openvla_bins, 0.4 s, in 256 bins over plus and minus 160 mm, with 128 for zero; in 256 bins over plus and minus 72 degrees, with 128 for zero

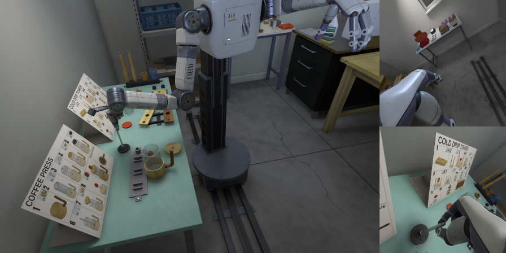R -350 3 1042, 7 79 61, -59 -46 66, 0, tips 15 37 124, 16 55 125, 7 45 63, -10 43 56, -22 42 50. L 417 -243 623, 8 78 62, -43 -54 72, 96, tips 15 12 123, 21 -106 124, 4 -106 125, -13 -107 122, -28 -104 102. Base. Camera 776, -8 -78 -63

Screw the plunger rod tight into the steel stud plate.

129 128 129 132 160 154 0 128 128 128 128 128 128 128 128 128 128 128 128 128 128 128 128 128 128 128 128 128 255 128 128 128 128 128 128 128 128 128 128 128 128 128 128 128 128 128 128
